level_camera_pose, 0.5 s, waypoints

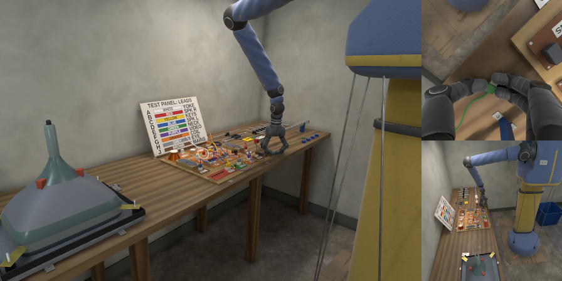R 360 510 1420, 0 100 0, -100 0 1, 9, tips 0 -19 158, 15 9 159, -15 16 160. Base. Camera 1232, 0 29 96, 100 0 0
R590628605500600500400500501009t500500500i500500500m500500500 B500500500

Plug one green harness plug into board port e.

R590622605500600500400500501000t500505498i500498499m500494498
